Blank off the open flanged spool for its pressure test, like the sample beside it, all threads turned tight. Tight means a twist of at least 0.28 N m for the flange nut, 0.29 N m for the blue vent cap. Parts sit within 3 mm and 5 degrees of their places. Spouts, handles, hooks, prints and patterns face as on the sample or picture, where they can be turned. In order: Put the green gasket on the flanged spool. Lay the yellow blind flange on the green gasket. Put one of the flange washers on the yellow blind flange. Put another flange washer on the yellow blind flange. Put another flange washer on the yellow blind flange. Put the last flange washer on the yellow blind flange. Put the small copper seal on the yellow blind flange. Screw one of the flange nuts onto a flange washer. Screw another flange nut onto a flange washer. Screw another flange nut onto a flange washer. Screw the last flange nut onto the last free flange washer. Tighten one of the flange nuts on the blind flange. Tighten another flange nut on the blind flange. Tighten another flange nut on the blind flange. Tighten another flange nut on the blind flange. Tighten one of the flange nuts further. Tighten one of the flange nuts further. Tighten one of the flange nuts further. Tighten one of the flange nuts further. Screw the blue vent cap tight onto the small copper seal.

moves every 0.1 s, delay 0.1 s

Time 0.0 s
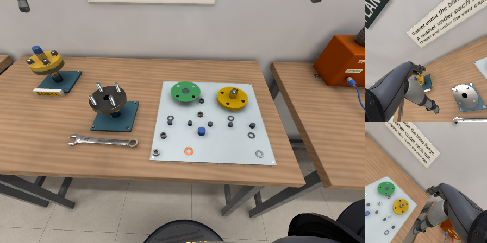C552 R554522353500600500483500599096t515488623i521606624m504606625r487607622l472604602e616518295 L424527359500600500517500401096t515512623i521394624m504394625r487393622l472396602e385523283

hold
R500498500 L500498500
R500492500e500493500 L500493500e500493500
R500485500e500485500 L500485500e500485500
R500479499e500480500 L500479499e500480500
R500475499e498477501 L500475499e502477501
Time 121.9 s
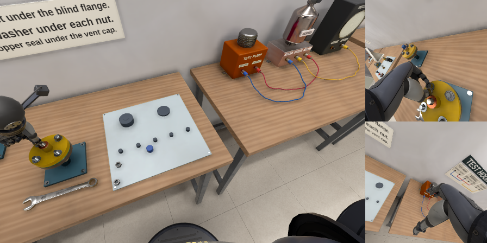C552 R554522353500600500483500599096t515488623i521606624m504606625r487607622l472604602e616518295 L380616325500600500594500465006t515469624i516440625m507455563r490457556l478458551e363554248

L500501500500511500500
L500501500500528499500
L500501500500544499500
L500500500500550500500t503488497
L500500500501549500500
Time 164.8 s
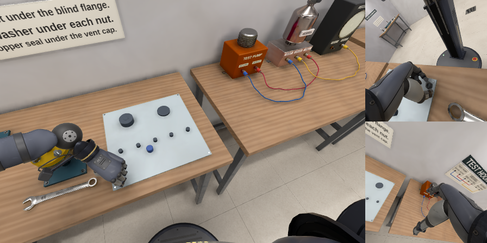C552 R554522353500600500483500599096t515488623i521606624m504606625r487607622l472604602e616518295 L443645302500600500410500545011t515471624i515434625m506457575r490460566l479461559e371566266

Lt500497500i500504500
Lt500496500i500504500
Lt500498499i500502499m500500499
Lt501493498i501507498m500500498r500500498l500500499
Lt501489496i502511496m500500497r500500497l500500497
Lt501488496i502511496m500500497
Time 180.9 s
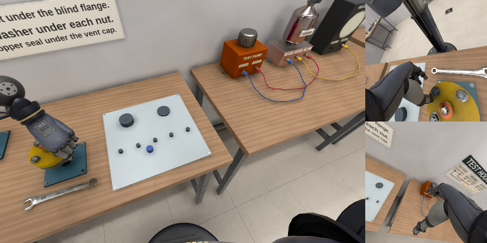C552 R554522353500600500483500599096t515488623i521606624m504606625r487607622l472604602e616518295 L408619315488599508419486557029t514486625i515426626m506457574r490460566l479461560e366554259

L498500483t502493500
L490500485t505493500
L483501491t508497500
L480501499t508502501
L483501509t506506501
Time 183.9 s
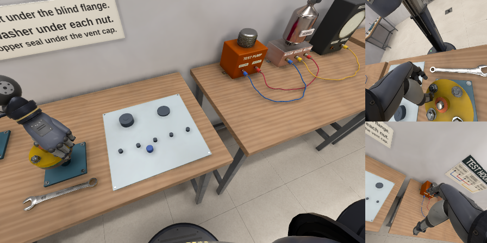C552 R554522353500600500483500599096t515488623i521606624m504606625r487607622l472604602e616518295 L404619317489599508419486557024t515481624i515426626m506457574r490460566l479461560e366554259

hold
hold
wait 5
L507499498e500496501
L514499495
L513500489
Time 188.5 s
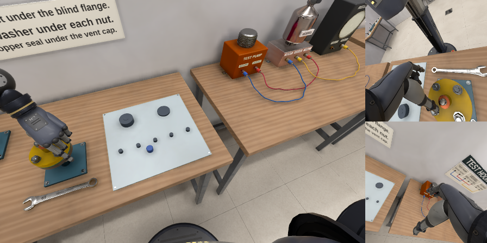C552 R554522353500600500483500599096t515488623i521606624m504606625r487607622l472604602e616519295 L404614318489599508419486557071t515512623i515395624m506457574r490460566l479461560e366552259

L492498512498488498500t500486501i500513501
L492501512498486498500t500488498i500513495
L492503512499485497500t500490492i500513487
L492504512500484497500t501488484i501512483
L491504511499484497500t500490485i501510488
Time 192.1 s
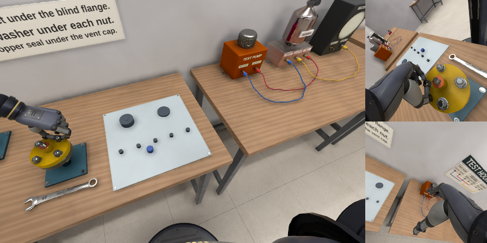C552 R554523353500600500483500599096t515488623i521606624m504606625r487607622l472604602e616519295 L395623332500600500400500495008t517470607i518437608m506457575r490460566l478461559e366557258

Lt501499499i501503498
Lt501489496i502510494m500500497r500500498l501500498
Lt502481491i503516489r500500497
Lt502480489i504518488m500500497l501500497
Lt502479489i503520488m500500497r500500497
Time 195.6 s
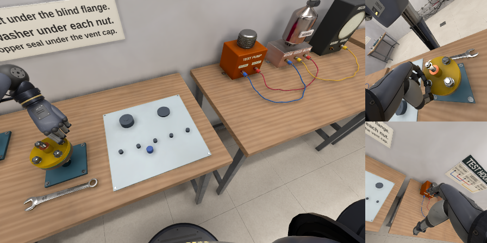C552 R554523353500600500483500599096t515488623i521606624m504606625r487607622l472604602e616519295 L395623331500600500428500569007t520469607i518439609m506455562r489457556l478459551e375558276

L499501499500504500500
L499501499500507500500t498479487
L499501499500508500500
L499501498500509500500
L499501498500509500500
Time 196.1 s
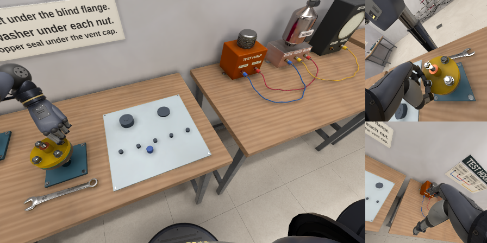C552 R554523353500600500483500599096t515488623i521606624m504606625r487607622l472604602e616519295 L395623332500600500433500574007t520469607i518439609m506455562r489457556l478459551e376558277

L499502498500509500500
L499502498500509500500
L498501498500508500500
L498501498500506500500
hold
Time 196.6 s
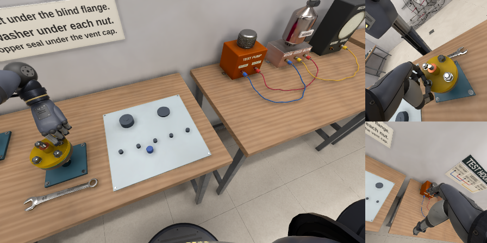C552 R554524353500600500483500599096t515488623i521606624m504606625r487607622l472604602e616519295 L395623331501600500445500583007t520469607i518439609m506455562r489457556l478459551e377558279

hold
Lt498484491i504517489
Lt499494497i501506497
Lt500501500i500499500
Lt500502500i500498500
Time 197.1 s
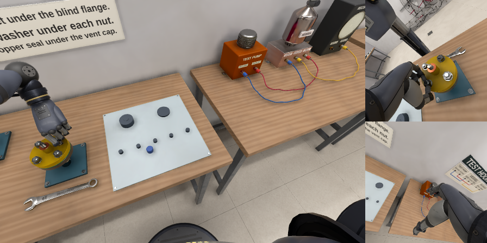C552 R554524353500600500483500599096t515488623i521606624m504606625r487607622l472604602e616519295 L395623331501600500446500584007t520469607i518439609m506455562r489457556l478459551e377558280

Lt500504500i500497500
Lt500505501i500496500
Lt498504500i499495499m500501505r500502504l500500503
Lt498501499m500501506r500501503l500501503
Lt498499499i500499499m500500506r500502507l501502506
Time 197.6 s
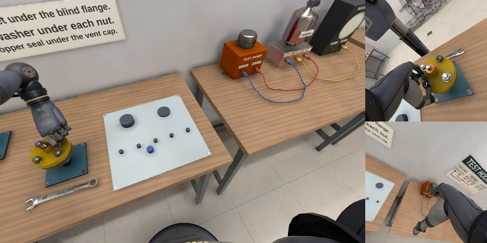C552 R554523353500600500483500599096t515488623i521606624m504606625r487607622l472604602e616519295 L395624331500600500447500585015t520475608i517434609m506455563r489457556l478459551e377558280

Lm500500506r500501504l501501504
L500500500t499499500m500501505r500500504l500500503
Lm500501504r500500502l500500502
L500499500r500500502
L500495500m500500501r500500502
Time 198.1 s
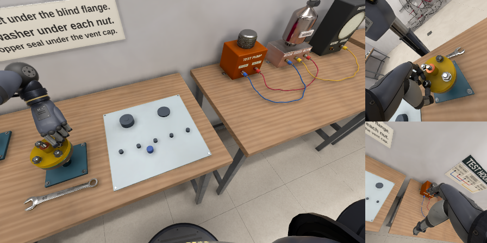C552 R554523353500600500483500599096t515488623i521606624m504606625r487607622l472604602e616519295 L395624331500600500447500585014t518473607i517433608m506456573r490459563l478460558e377558279

L500492500500499500500m500500501r500500502l501500501
L500490500500494500500r500501501e497493497
L500490499500488500500
L499492499500484500500
L499494498500482500500
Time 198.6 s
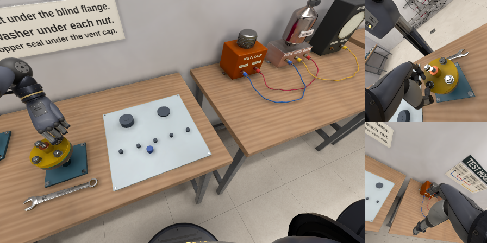C552 R554523353500600500483500599096t515488623i521606624m504606625r487607622l472604602e616519295 L395619331500600500439500580014t517473607i517433608m506456574r490460566l479460559e376556278

L499496498500482500500
L499496498500482500500
L499496497500482500500
L499496497500482500500
L498497497500482500500e491495482
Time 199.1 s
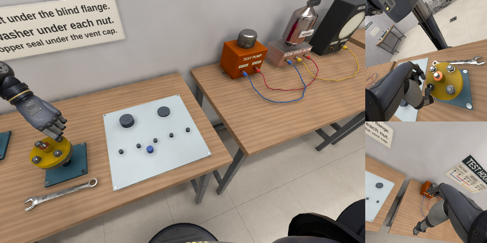C552 R554523353500600500483500599096t515488623i521606624m504606625r487607622l472604602e616519295 L395617330500600500416500554014t517473607i517433608m506456574r490460566l479460559e371556271

L498497496500482500500
L499496496500482500500
L499496497500482499500
L498497497500482499500
L498497496500482500500
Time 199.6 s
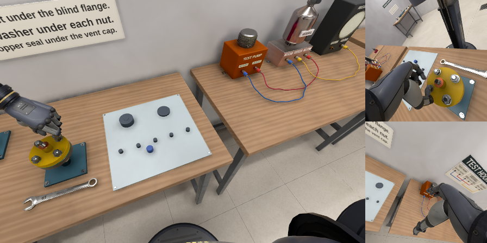C552 R554522353500600500483500599096t515488623i521606624m504606625r487607622l472604602e616519295 L394614328500600500402500522014t517473607i517433608m506456574r490460566l479460559e367554261

L499497496501482500500
L499497497501482500500
L498497497500482500500
L498497496500482500500
L498497496500482500500
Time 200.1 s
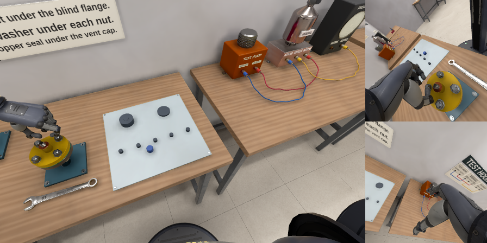C552 R554522353500600500483500599096t515488623i521606624m504606625r487607622l472604602e616519295 L393613327500600500401500487014t517473607i517433608m506456574r490460566l479460559e363553250

L498497496500482500500e496494480
L499498496500482500500
L499498496501482500500
L498498496500482500500
L498497496500482500500
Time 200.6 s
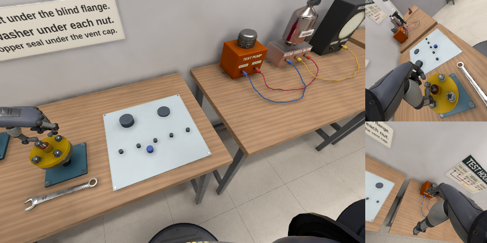C552 R554523353500600500483500599096t515488623i521606624m504606625r487607622l472604602e616519295 L392612324500600500411500454014t517473607i517433608m506456574r490460566l479460559e361552239

L498498496500482500500
L498498496500482500500
L498498496500482500500
L498498496501482500500
L498498495501482500500
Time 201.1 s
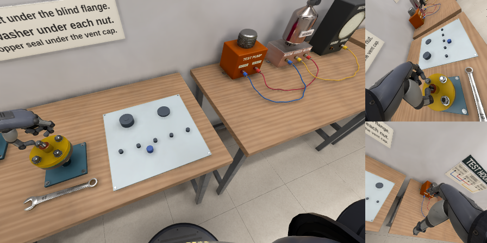C552 R554523353500600500483500599096t515488623i521606624m504606625r487607622l472604602e616519295 L391610322500600499433500426014t517473607i517433608m506456574r490460566l479460559e361551229

L499499495500482500500
L499499496500482500500
L498499496500481500500
L498499496500481500500
L498499495500482500500
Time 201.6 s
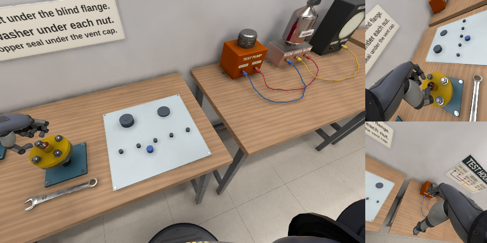C552 R554523353500600500483500599096t515488623i521606624m504606625r487607622l472604602e616519295 L390610320500600500462500407014t517473607i517433608m506456574r490460566l479460559e361550221

L498499495500482499500
L498500496500482499500
L499500496500482500500
L499500496499482500500
L498500496500481500500
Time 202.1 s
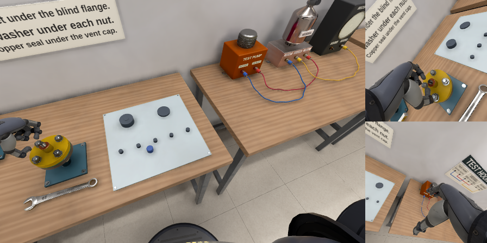C552 R554523353500600500483500599096t515488623i521606624m504606625r487607622l472604602e616519295 L389610317500600500496500400014t517473607i517433608m506456574r490460566l479460559e362550218

L498501496500481500500
L498501495500482500500
L499501496500482500500
L499502496500482500500
L499503496500482500500
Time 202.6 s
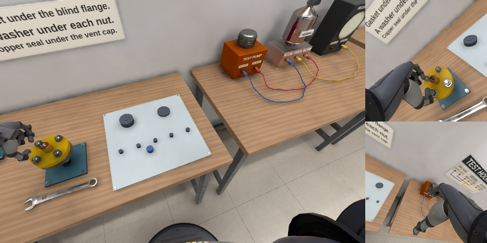C552 R554523353500600500483500599096t515488623i521606624m504606625r487607622l472604602e616519295 L388610315500600500531500405014t517473607i517433608m506456574r490460566l479460559e362550218

L498503497499482500500
L498503497499482500500
L499503497500482500500
L499504497500481500500
L499504497500482500500
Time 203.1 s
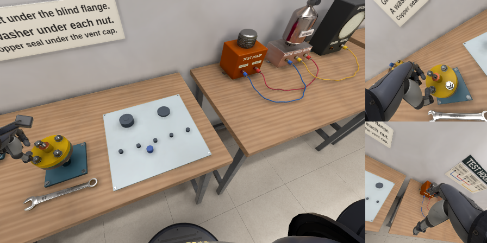C552 R554523353500600500483500599096t515488623i521606624m504606625r487607622l472604602e616519295 L387612313500600500562500421014t517473607i517433608m506456574r490460566l479460559e361551224

L499504498500482500500
L500504498499482500500e499500520
L500504498499482500500e499499520
L499504498500482500500e501500519
L499504498500482500500
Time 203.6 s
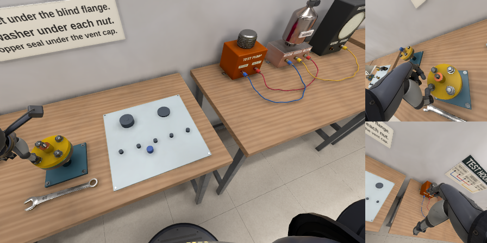C552 R554523353500600500483500599096t515488623i521606624m504606625r487607622l472604602e616519295 L386614312500600500585500447014t517473607i517433608m506456574r490460566l479460559e361552233

L499504499500482500500
L500505499500482500500
L500505499500482500500
L500505499499482500500
L499505500499482500500
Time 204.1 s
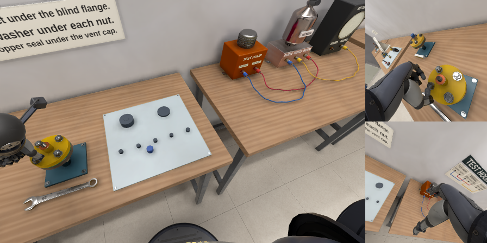C552 R554523353500600500483500599096t515488623i521606624m504606625r487607622l472604602e616519295 L386617311500600501598500480014t517473607i517433608m506456574r490460566l479460559e362553243

L500504500500482500500
L500504499500482500500
L500505499500482500500
L500505500500482500500
L500505500499483500500
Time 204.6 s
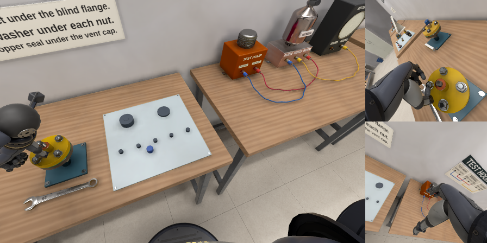C552 R554523353500600500483500599096t515488623i521606624m504606625r487607622l472604602e616519295 L386619311500600500599500515014t517473607i517433608m506456574r490460566l479460559e364556252

L500507500499490500500
L500508500500497500500
L500505500
L500502499
Le500496501
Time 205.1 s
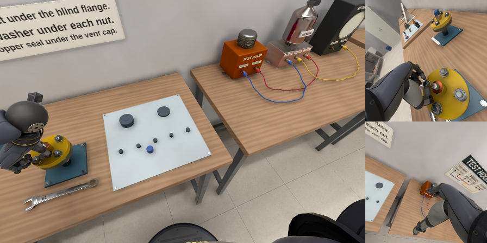C552 R554523353500600500483500599096t515488623i521606624m504606625r487607622l472604602e616519295 L386623311500600500595500531014t517473607i517433608m506456574r490460566l479460559e365558255

hold
hold
L500501500
L500502500
L500502500
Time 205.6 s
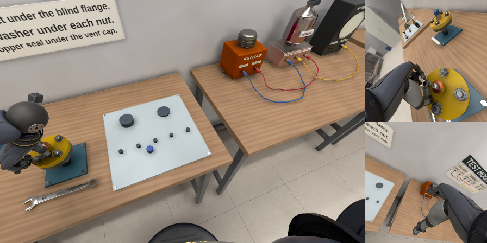C552 R554523353500600500483500599096t515488623i521606624m504606625r487607622l472604602e616519295 L386623311500600500595500531014t517473607i517433608m506456574r490460566l479460559e365557255

hold
hold
hold
Lt500495500i500505500
hold
Li500505500
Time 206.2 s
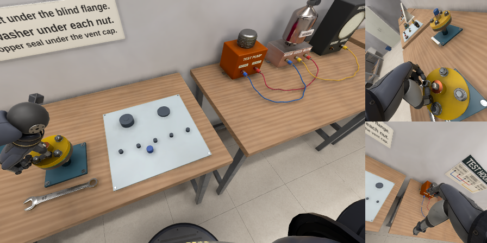C552 R554523353500600500483500599096t515488623i521606624m504606625r487607622l472604602e616519295 L386623311500600500595500531010t517471607i517435608m506456574r490460566l479460559e365557256

Lt500499500i501505500
Lt500503500i501505500
Lt500495497i501507496m500500499r500500499
Lt501486492i502513491m500500497r500500497l500500498
Lt502480489i504518487
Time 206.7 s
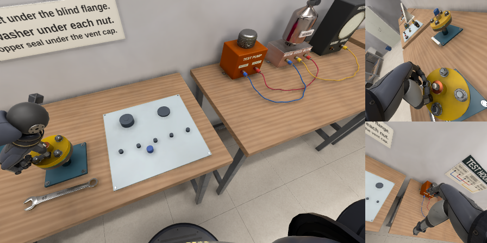C552 R554523353500600500483500599096t515488623i521606624m504606625r487607622l472604602e616519295 L386623311500600500595500531007t517470606i518440608m506456574r490460565l479460559e365557256

Lm500500497r500500497l501500497
Lt503479489i505521487m500500497r500500497
L500500500500502500500m500500497l501499498
L500500500500505500500m500500497r500500497l500499498
L500500500500509500500
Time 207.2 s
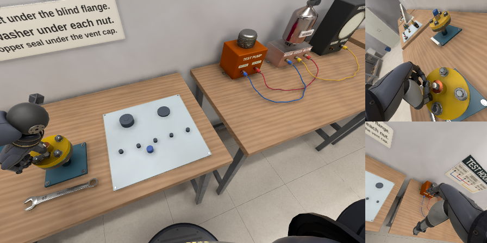C552 R554523353500600500483500599096t515488623i521606624m504606625r487607622l472604602e616519295 L386623311500600500596500528006t518469607i518439608m506456569r490460561l479460555e365557255

L500500501500515500500i505521486m500500497r500499497l500500498
L500500501500516500500
L500500501500512500500t501479488m500500497r500499498l500499498
L500500501500509500500
L500500501500508500500
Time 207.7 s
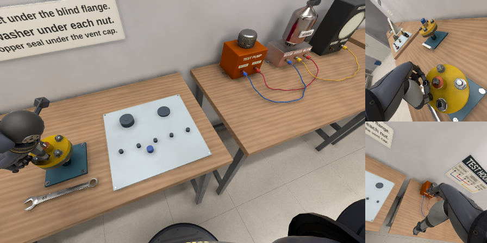C552 R554523353500600500483500599096t515488623i521606624m504606625r487607622l472604602e616519295 L386623311500600500600500505006t518469607i518439609m507456564r490459557l478459552e364556251

L500500501500508500500m500499499r500499499l500499499
L500500501500508500500
L500500500500507500500
L500500501500507500500
L500500501500508500500
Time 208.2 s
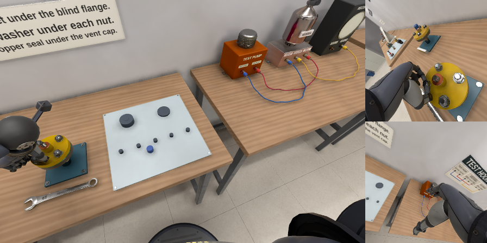C552 R554523353500600500483500599096t515488623i521606624m504606625r487607622l472604602e616519295 L386623311500600500600500491006t518469607i518439609m506455563r490458556l478458551e363556247

L500500501500508500500
L500500501500508500500
L500500501500508500500
L500500501500508500500
L500500501500508500500
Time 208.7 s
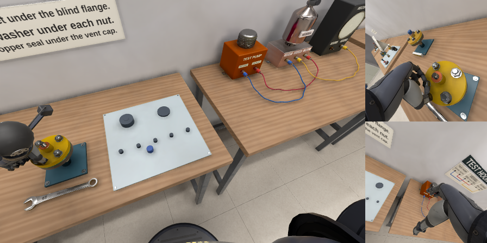C552 R554523353500600500483500599096t515488623i521606624m504606625r487607622l472604602e616519295 L385623311500600500597500475006t518469607i518439609m506455563r490458556l478458551e362555243

L500500501500508500500
L500500501500508500500
L500500501500508500500
L500500501500508500500
L500500501500507500500
